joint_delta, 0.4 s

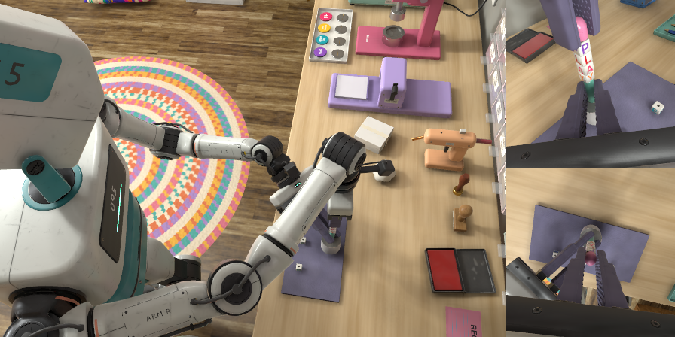R joints 84 -10 -65 40 -114 102 56, 568 31 166, 0 0 -100, -17 -99 0, 16. L joints 21 19 -24 97 -125 55 -33, 567 31 70, 51 -70 -50, -81 -59 0, 11. Torso joints 331. Base. Camera 426 -428 1111, -3 55 -84, 99 -9 -9

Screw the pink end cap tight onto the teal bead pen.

R478491554505436519965484 L501499499497498502502489 T502 B500500500
